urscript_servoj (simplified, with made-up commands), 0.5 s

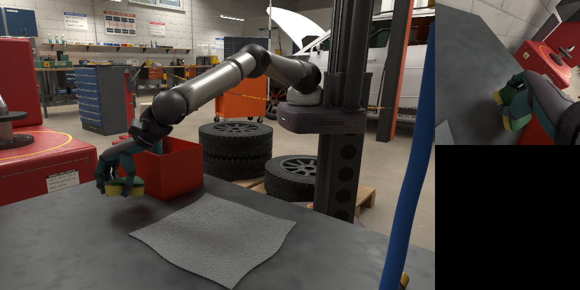R joints -46 80 7 26 130 -55 -95, 656 509 59, 11 8 -99, 97 -25 9, 36, tips 16 21 124, 21 72 125, 4 73 125, -13 70 122, -28 70 109. Torso joints 480. Camera 430 1182 346, -3 -97 -26, -100 3 0
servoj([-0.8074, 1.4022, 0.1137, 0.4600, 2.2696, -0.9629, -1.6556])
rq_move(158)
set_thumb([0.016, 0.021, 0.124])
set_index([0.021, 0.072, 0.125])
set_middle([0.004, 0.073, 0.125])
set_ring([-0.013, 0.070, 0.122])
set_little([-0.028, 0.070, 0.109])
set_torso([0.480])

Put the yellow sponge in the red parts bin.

servoj([-0.7824, 1.1046, 0.1134, 0.6848, 2.3393, -1.0329, -1.7167])
rq_move(187)
set_thumb([0.016, 0.024, 0.124])
set_index([0.021, 0.069, 0.125])
set_middle([0.004, 0.071, 0.125])
set_ring([-0.013, 0.067, 0.121])
set_little([-0.027, 0.068, 0.109])
